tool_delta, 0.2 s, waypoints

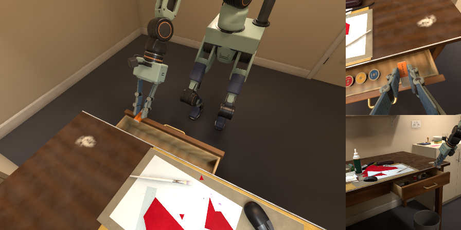R -115 478 401, -27 81 -51, -88 0 47, 21. Camera 638, 0 78 63, 100 0 0

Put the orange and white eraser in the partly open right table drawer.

R497501528500500500480
